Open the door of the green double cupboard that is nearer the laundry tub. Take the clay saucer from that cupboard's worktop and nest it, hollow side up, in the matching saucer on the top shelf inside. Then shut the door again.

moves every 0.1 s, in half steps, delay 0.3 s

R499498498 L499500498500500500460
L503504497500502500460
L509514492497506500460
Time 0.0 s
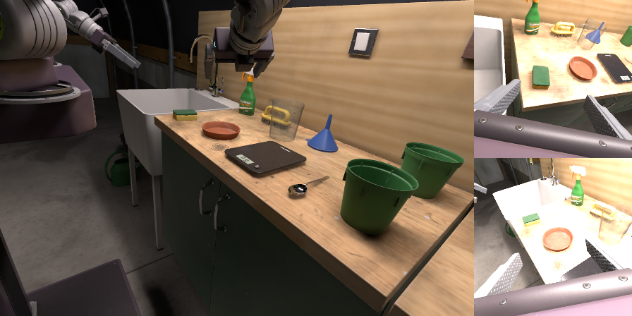C525 R497520411487551585597491520110e455446356 L406532498581558512521490403110e353436459

L520532483494510500460
L531548474494516500463
L539564462494520500500
L545574451494522500500
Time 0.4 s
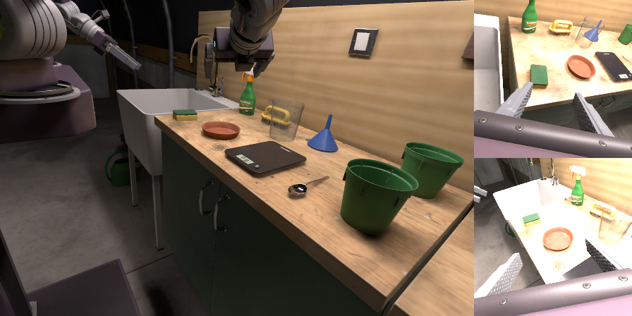C525 R497520411487551585597491520110e455446356 L408534496581558508518489402057e354437461

L547580442493522501500
L545578436496520501500
L544576431496518501500
L541576428497516500500
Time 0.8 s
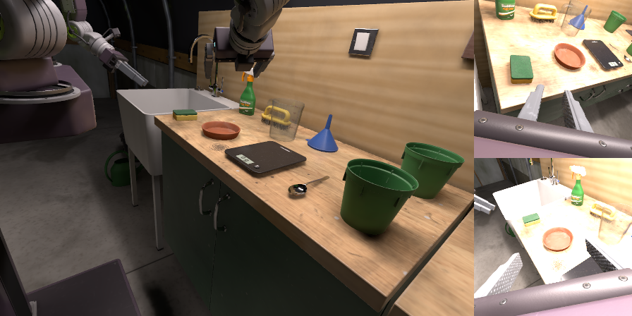C525 R497520411487551585597491520110e455446356 L417548488581558494503484401033e358445476

L540574427498514501500
L540572427500514503500
L539572425501512502500
L539570425503512500500
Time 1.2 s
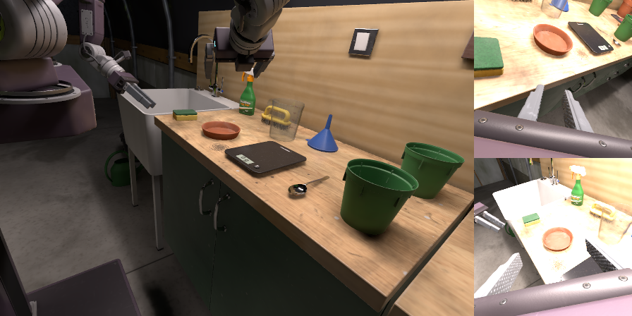C525 R497520411487551585597491520110e455446356 L427565474580557481491481402033e371460489

L540570427503512500500
L543570427504510499500
L546570427506508498500
L548568430507508496500
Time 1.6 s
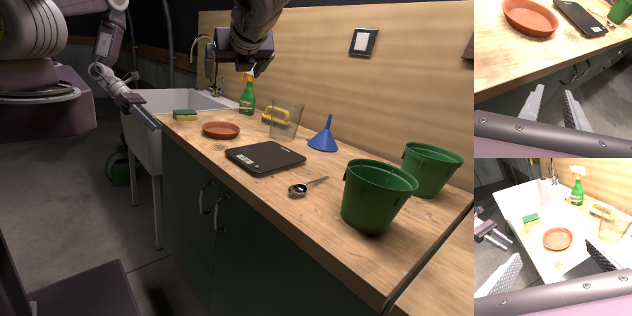C525 R497520411487551585597491520110e455446356 L436580458577558474481482404033e390477491

L555566435509508495500
L559564440509506495500
L563562441510506494500
L568560445512504492500
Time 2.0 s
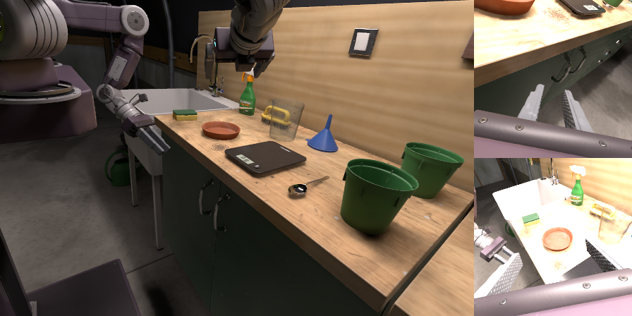C525 R497520411487551585597491520110e455446356 L446596443576558471474486404033e410495479

L567554449510504494500
L559546455510502494500
L545534467508502494500
L530522480505500496500
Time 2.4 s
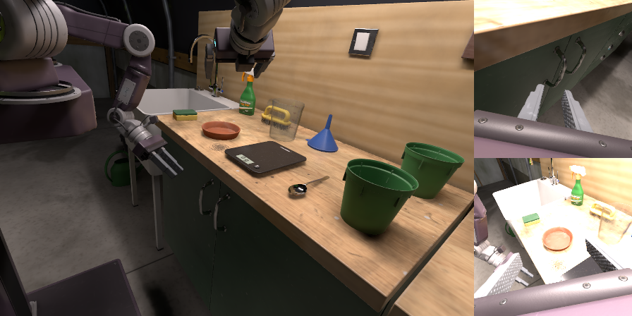C525 R497520411487551585597491520110e455446356 L461610431577557472469494405033e423508458

L518508490
hold
L500498500
hold
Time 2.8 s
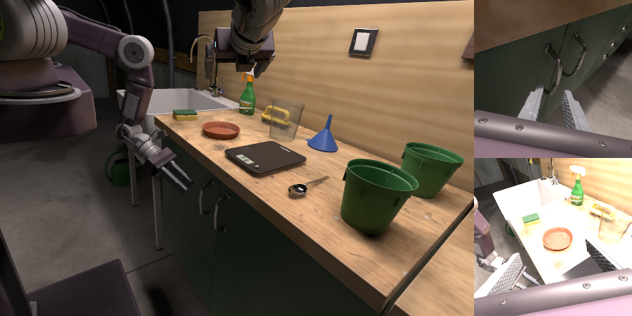C525 R497520411487551585597491520110e455446356 L469617425578556473468499405033e425515446

hold
hold
hold
L497498503
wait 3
L505502496
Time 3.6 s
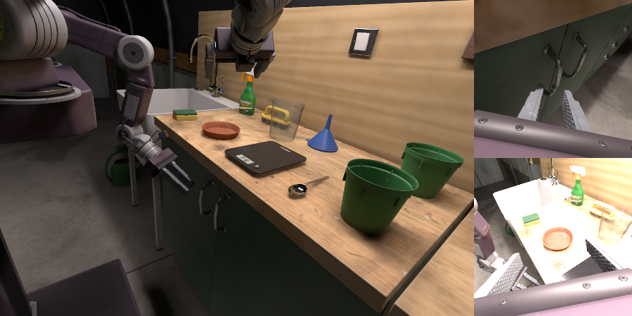C525 R497520411487551585597491520110e455446356 L470617425578556473468500405033e425515444

L514508491
L525516484
L534522482
L537524482
L535522483502500499500
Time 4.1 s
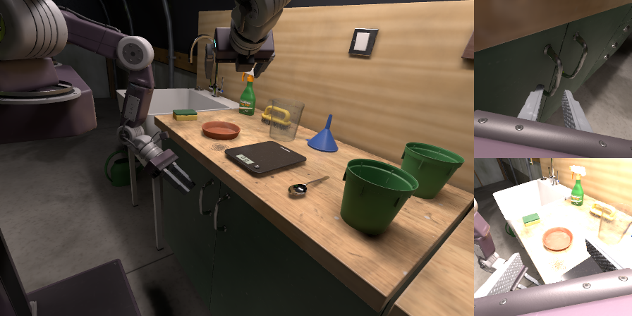C525 R497520411487551585597491520110e455446356 L471618424578556473468499405033e425516443

L532522486
L528518490
L519512494
L510508497
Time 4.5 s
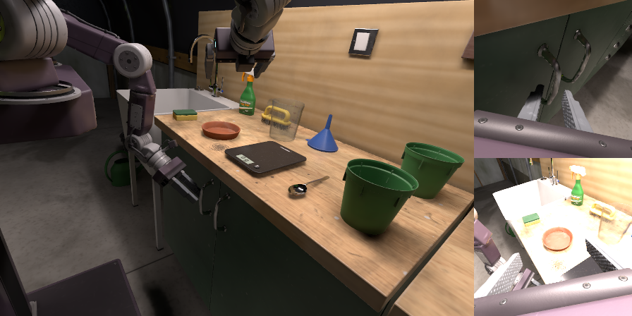C525 R497520411487551585597491520110e455446356 L479623420578556473468500405033e425521438

L503504497
hold
hold
hold
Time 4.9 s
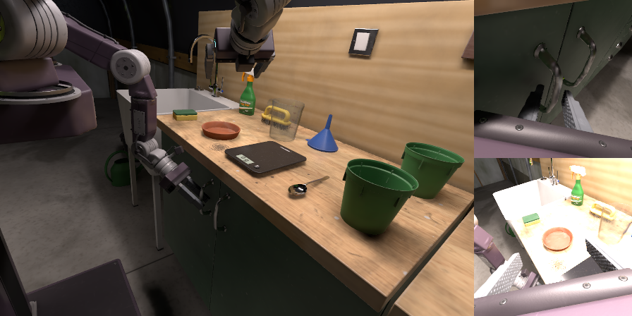C525 R497520411487551585597491520110e455446356 L484626418579556474468500405033e424525436

R496504508500500500460 L500498500500500500467
R496512517500502500460
R496522529498502501460
R495530541497504503500 L496498501
R494542555497506503460 L492498499500502500500
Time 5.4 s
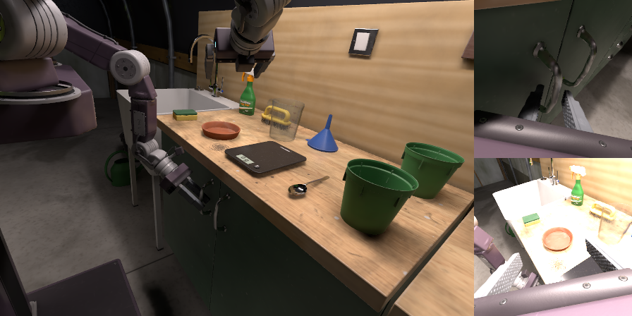C525 R497520411487551585597491520110e455446356 L485627418579556474468500405033e424525436

R492550565498506501465 L482498494500504500500
R490554572497506503500 L467498486502508499500
R491556573497508503500 L448498476502514499500
R488556573497508503500 L425498467502520499500
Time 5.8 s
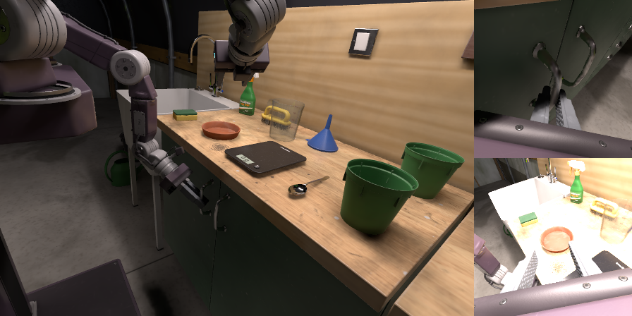C525 R497527420489552584598493518041e457448360 L484627418578556473468499405012e424525436

R484554571497508503500 L410498461502524499500
R487554571496510501500 L404498464502524499500
R488556573496510501500 L403498469502524499500
R490558574496510501500 L403498475502524499500
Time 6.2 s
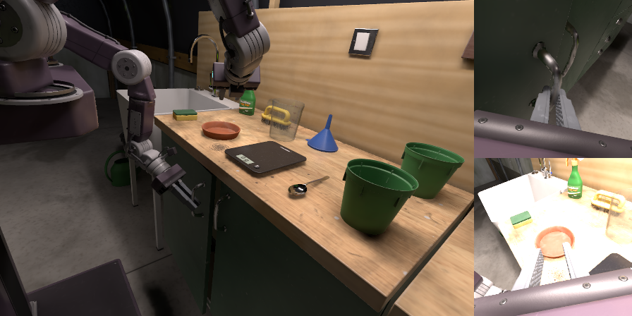C525 R496540435490553584599496514035e462453369 L476627413576556466459499409012e424525436

R490558574497510503500 L404498479502524499500
R488556573496510501500 L403498485502524499500
R488554570496510501500 L403498488502524499500
R488546560497510500500 L411498494502522499500
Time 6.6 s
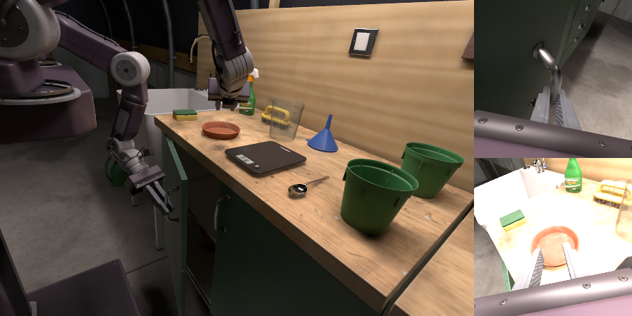C525 R493552450494556583600498508035e464461380 L456627405568556453443500418012e423527438

R492536549497508500500 L425498498502518499500
R494524534 L447498503502512499500
R495514522500504500500 L466498503502506499500
R496506511 L485498504502502499500
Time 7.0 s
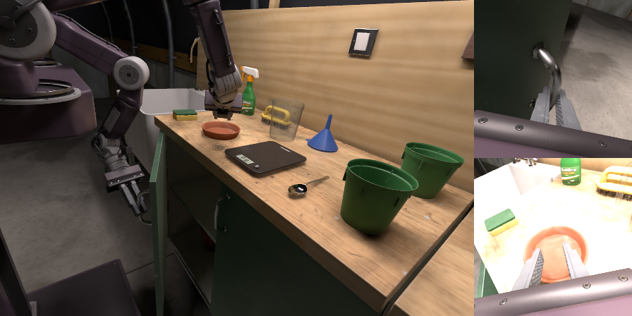C525 R491564464498558581600500502035e464469392 L436627400559556442430499429012e421531445

R498502504
L497498505
hold
hold
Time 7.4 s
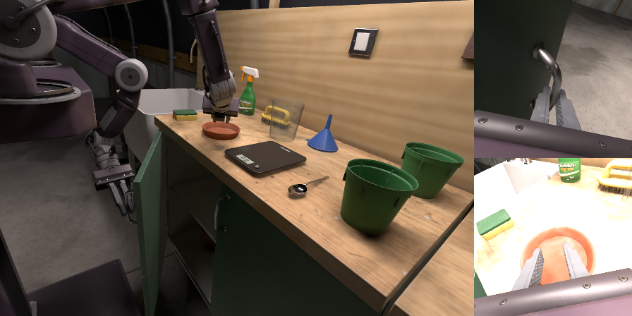C525 R490568470501559581600501499035e464473396 L428627400555556438425499433012e419532449

hold
R496496501
hold
R496496501
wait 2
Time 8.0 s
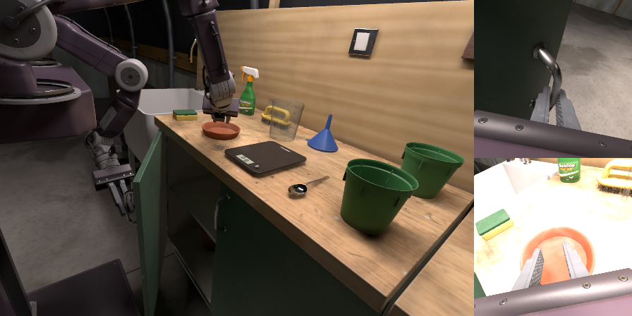C525 R490568470501558581600500499035e464473396 L428627400555556438425499433012e419532450

hold
R498506504499500498535 L500498506502500499521
R499514508 L498496507
R498524513500500500500 L492492512
R499532517 L486486520
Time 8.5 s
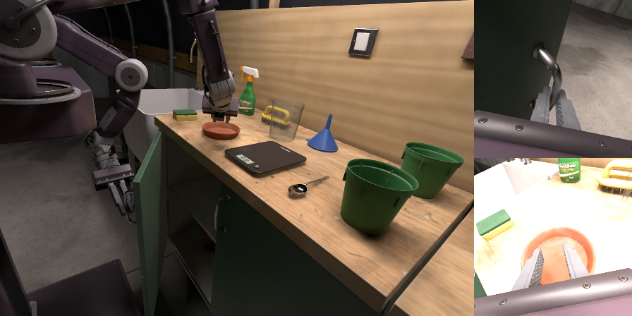C525 R490568470501559581600500499035e464472396 L428627400555556438425499434012e419532450

R497534515 L476476528
R498530510 L467466536
R498520504 L463462539
R498512501 L463464537
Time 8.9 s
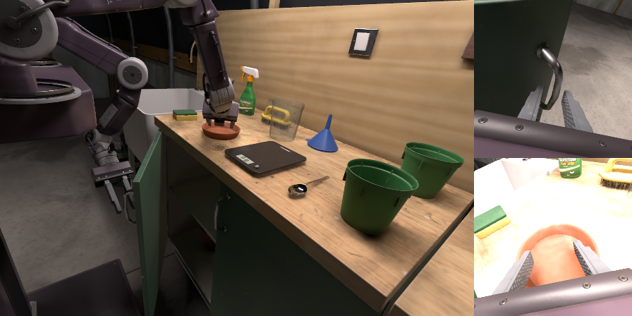C525 R490574473501559581600500499070e465477398 L426625403555556438425500433033e418532454

R498504501 L471472527
L481480518
L491490508
hold
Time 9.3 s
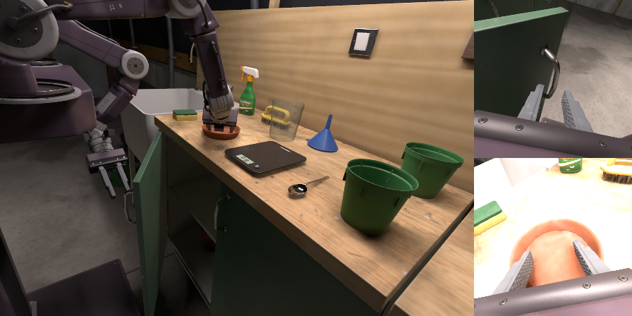C525 R490578474501559581600500499070e465482400 L419617411556556438426500433033e411527473

hold
hold
hold
R499498498
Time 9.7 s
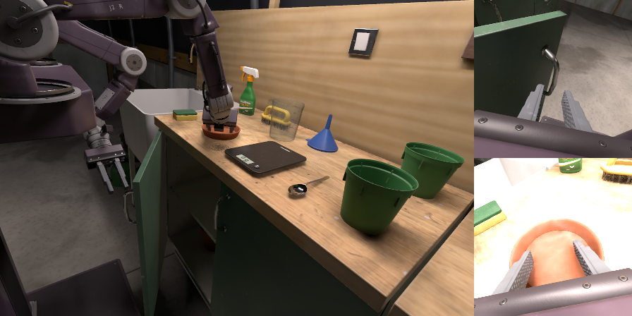C525 R490578474501559581600500499070e465482400 L417616412555556438425500433033e407525479

R499498496
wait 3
R500500500500500500540
R500504500
hold
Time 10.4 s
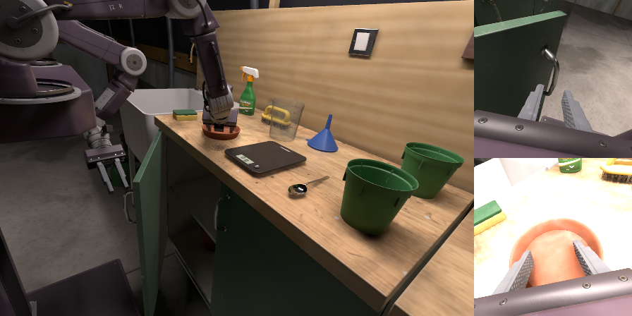C525 R490578474501559581600500499070e465482400 L417616412555556438425500433033e407525479

hold
hold
hold
hold
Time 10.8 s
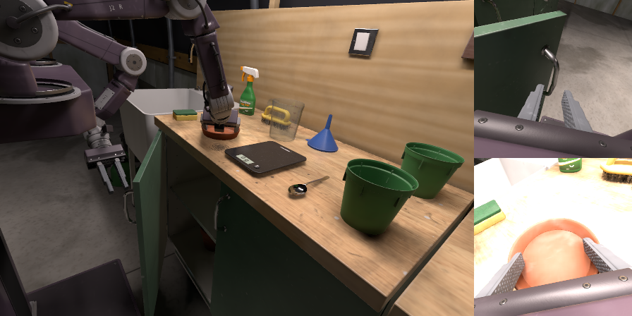C525 R491578474501559581600500499102e465482400 L417616412555556438425500433033e407525479

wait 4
R497496497
R497488497
R499472498
R499454498
R495444491
R492440481502498499500
R490442464 L499500498
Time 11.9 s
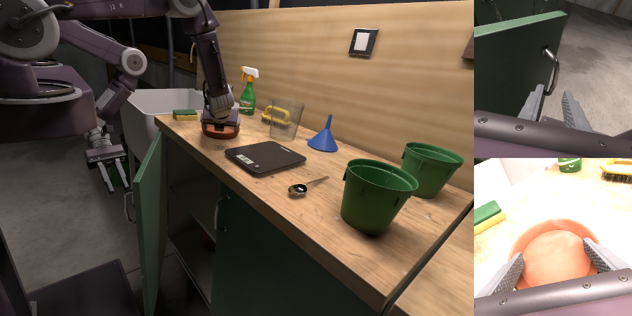C525 R491577474501559580600500499101e465480399 L417616412555556438425500434033e407525479

R486446446503496500500
R481452427501494502500
R479456413501494502500
R475458406503494500500
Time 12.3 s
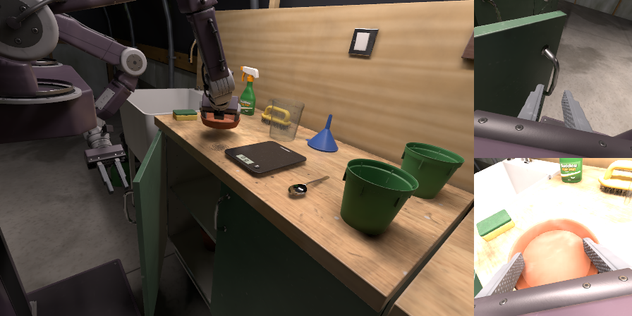C525 R489566470501560580600500499101e463470395 L417616412555556438425500433033e407526479

R472460405502494499500
R472462405500494500500
R471462407
R470462405503496500500
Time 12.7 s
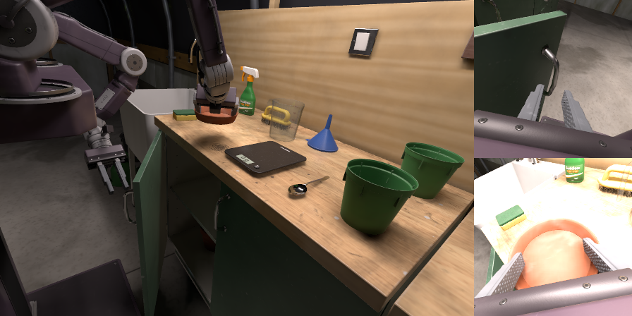C525 R485557452497559581600501503101e462460384 L417616412555556438425500434033e407526479

R467462405
R467462405
R467462408500498500500
R465464409
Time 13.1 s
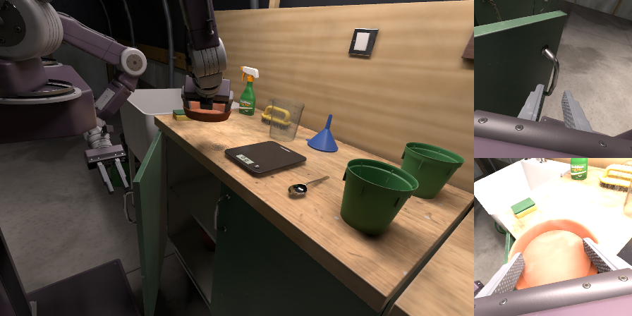C525 R480550432495559580600500506101e458451371 L417616412555556438425500434033e407526479

R465464412
R467468421
R471474435
R480482454
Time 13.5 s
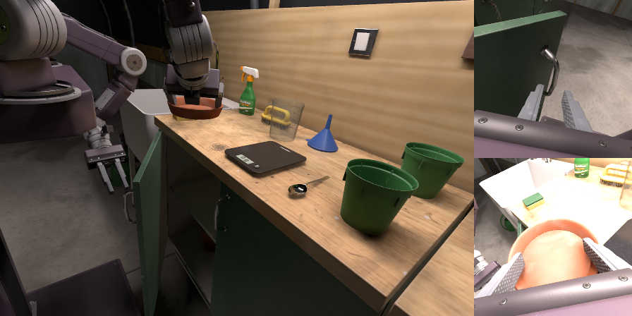C525 R473542412494559580600500507101e451444358 L417616412555556438425500434033e407526479

R485486470
R491490486
hold
hold
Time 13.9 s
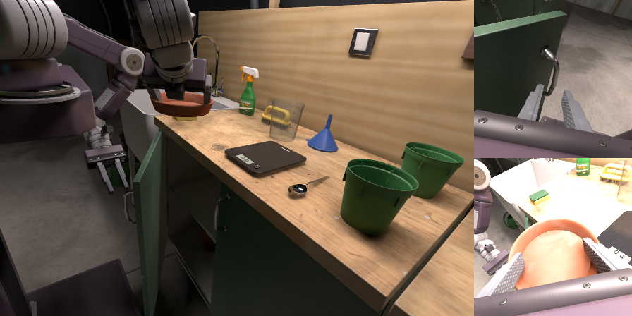C525 R468537398494559580600500507102e444440350 L417616412555556438425500434033e407525479

hold
R497496500502500499500
hold
hold
hold
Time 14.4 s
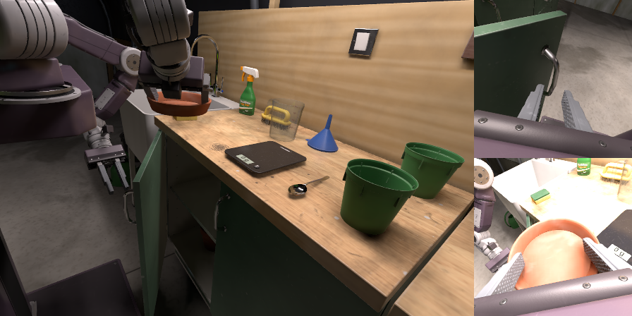C525 R468537396494560580600501508102e443440349 L417616412555556438425500433033e407525479

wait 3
R496500498 L497504500
R496508498e500514497 L497512500e500514500
R497516500e497522500 L497520500e500522500
R497522500e496530501 L498526501e503528500
R497528500e497534500 L498532501e502534499
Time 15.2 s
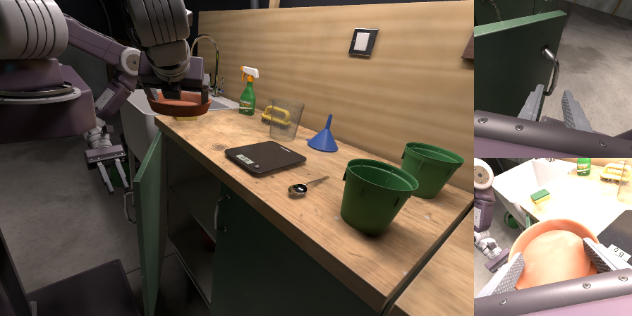C525 R467537396494559580600500508102e444440349 L417616412555556438425500434033e407526479

R497536500e502540499 L497540500e502540499
R499542498e507544496 L499546498e499546498
R499546498e510546497 L499550498e499548498
R497540500e503544497 L498544501e499544498
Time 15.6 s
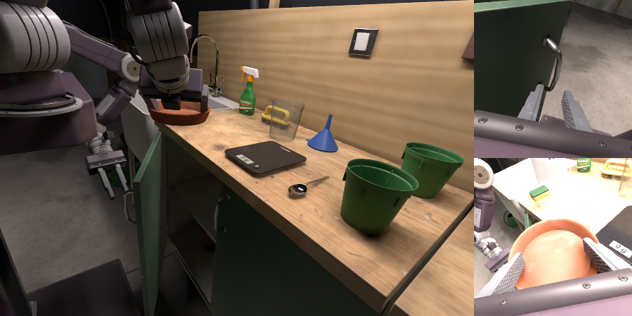C525 R467543396494559580600500508102e444446349 L417622412555556438425500433033e407532479

R497536500e499542498 L498540501e500542500
R496536498e499542498 L497538500e500540500
R496536498e499542498 L497540500e502542499
R497536500e499542498 L498540501e500542500
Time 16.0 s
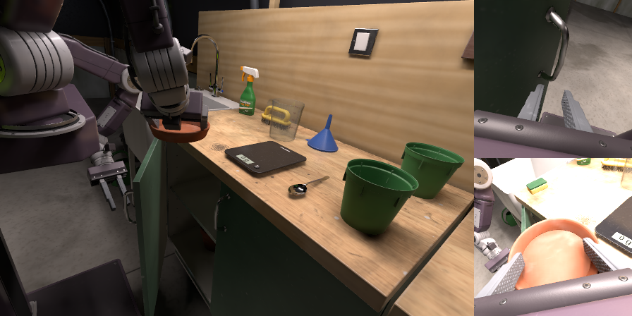C525 R468553396494559580600500508102e445455349 L417632412555556438425500434033e406542478

R497534500e497542500 L498540501e500540500
R497536500e499542498 L497540500e500542500
R497536500e499542498 L497538500e502540499
R497538500e502544499 L500542500e502542499
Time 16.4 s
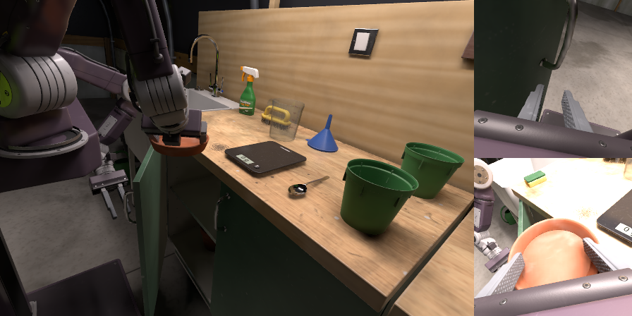C525 R467562396494559580600500508102e445464349 L417641412555556438425500433033e406550478

R497536500e500542497 L500542500e502542499
R497536500e499540498 L497540500e500542500
R497534500e499540498 L497536500e500540500
R497534500e499540498 L497538500e500540500
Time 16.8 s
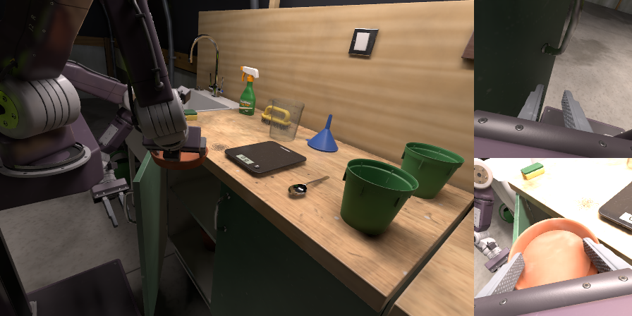C525 R467571396494559580600500508102e445473349 L417650412555556438425500433033e406559478

R499534498e499540498 L498538501e500540500
R499534498e499542498 L498538501e500540500
R497538500e500542497 L500542500e502542499
R497538500e500542497 L499542498e502544499
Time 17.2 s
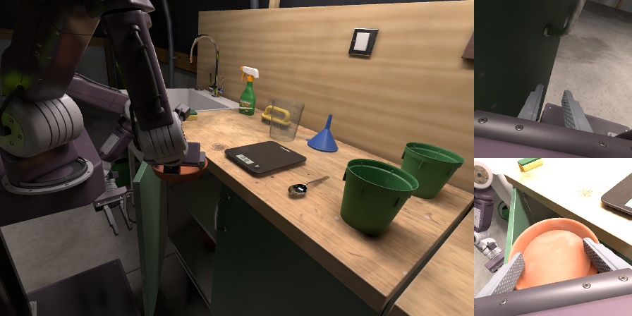C525 R467580396494559580600500508102e445482349 L417658412555556438425500433033e406568478

R497536500e499542498 L497540500e500542500
R499536498e499542498 L498540501e500542500
R497536500e499542498 L498540501e500540500
R497536500e499542498 L499540498e502542499
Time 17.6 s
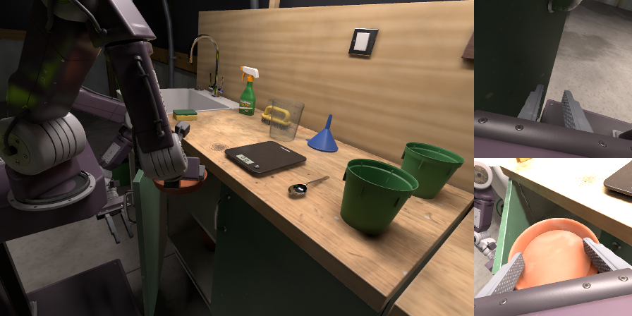C525 R467589396494559580600500508102e445490349 L417667412555556438425500434033e406577478

R497536500e499542498 L499540498e502542499
R499538498e500542497 L498542501e500542500
R499536498e500542497 L498540501e498542501
R497534500e499540498 L497538500e500540500
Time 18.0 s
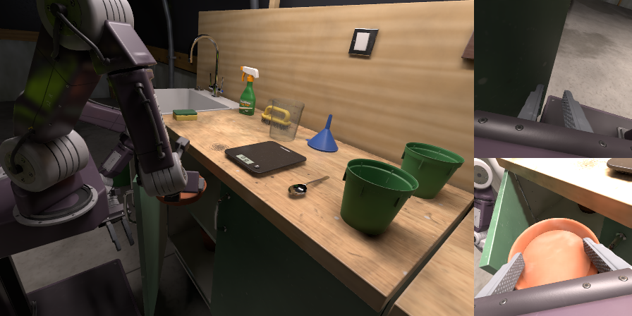C525 R467597396494559580600500508102e445499349 L417676412555556438425500433033e406586478

R497534500e497540500 L499536498e502538499
R497534500e497540500 L500538500e502540499
R499536498e499542498 L498540501e500542500
R497536500e499542498 L498540501e500542500
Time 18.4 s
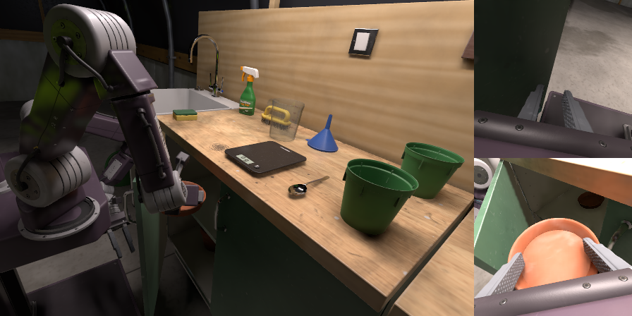C525 R467606396494559580600500508102e445508349 L417685412555556438425500433033e406594478

R497538500e500542497 L497542500e500542500
R497534500e499540498 L500540500e502540499
R499530498e494538500 L500534500e503536500
R499522498e488534502 L500526500e504530502
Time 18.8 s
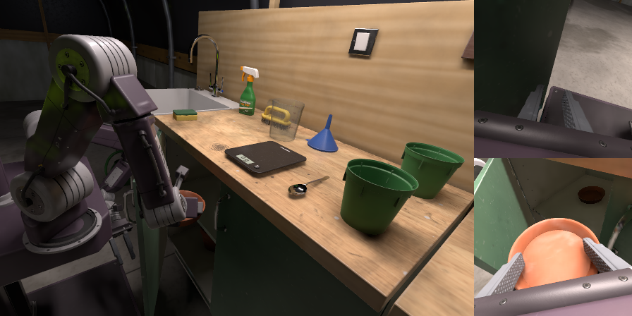C525 R467615396494559580600500508102e445517349 L417694412555556438425500433033e406603478

R499516498e490526501 L497518500e501522502
R497508500e497514500 L497510500
Re502506499
L500502500
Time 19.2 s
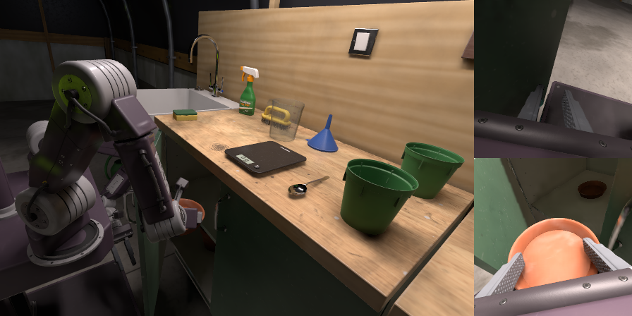C525 R467622396494559580600500508102e444525349 L417701412555556438425500433033e407611478

R499496498
hold
hold
hold
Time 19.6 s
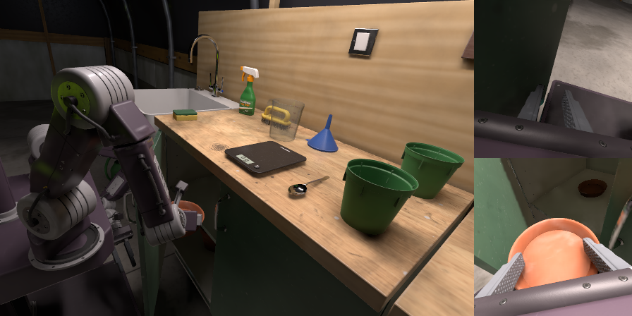C525 R467624396494559580600500508102e443526349 L417702412555556438425500433033e407612479

hold
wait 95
R498500510
R498508523501500502500
R495518541500500503500
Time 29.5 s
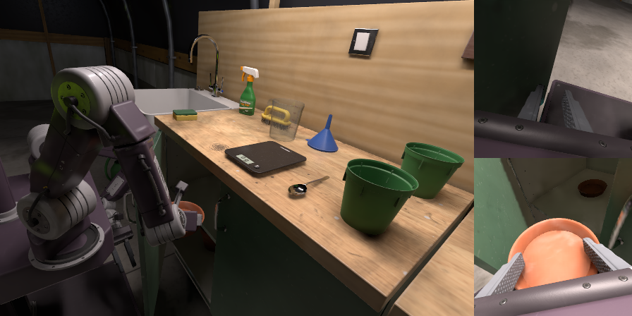C525 R467624396494559580600500508102e443527349 L417703412555556438425500433033e407612479

R497526558500502503500
R498534572501504504500
R500538581501506504500
R504540585500510503500
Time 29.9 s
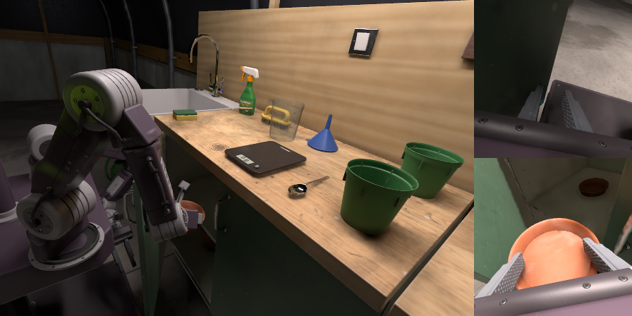C525 R467627403493560580600501507102e446528351 L417703412555556438425500433033e407612479

R508538587498514501500
R515534586500516500500
R523532586500518497500
R534528584500522497500
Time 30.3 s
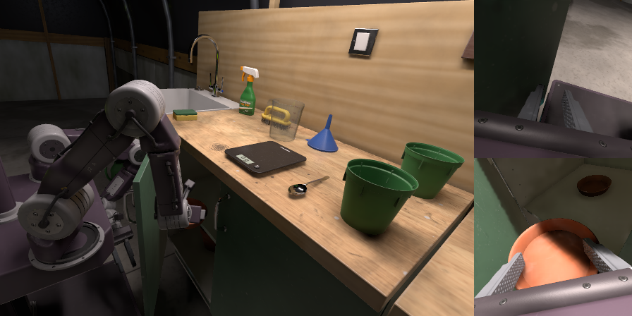C525 R468637421497560580600504501102e455533362 L417703412555556438425500433033e407612478

R542522580500522497500
R547512571500522497500
R545504556500518497500
R538496539502514499500
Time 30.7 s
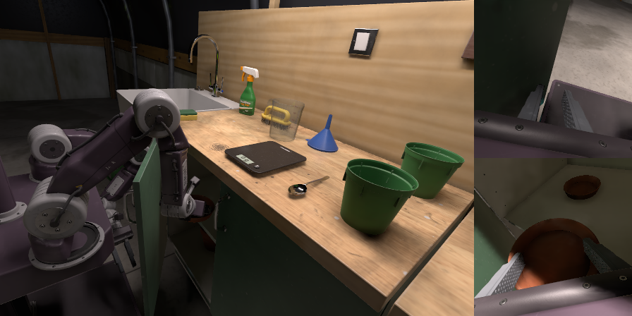C525 R475645439510561579599502486102e458540379 L417703412555556438425500433033e407612478

R527492522502508499500
R513492510
hold
hold
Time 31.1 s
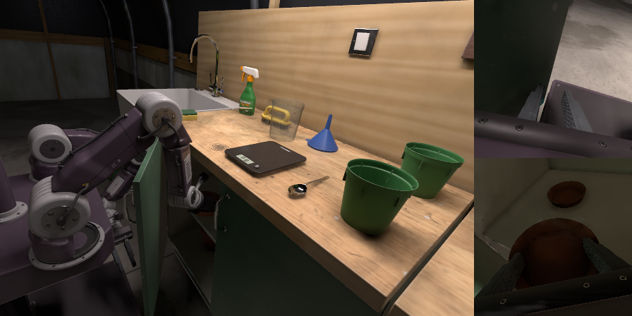C525 R483647450520562576596501474102e456543389 L417703412555556438425500433033e407612478

hold
hold
hold
hold
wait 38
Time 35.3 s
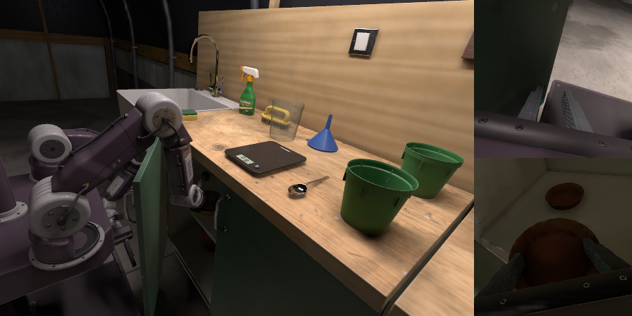C525 R484647451521561576596501473102e456544389 L417703412555556438425500433033e407612479

R500496500501498492500
R503496503499492483500
R504498507495484473500
R506498513493478461500
R507498518490472448500
R510498521488466439500
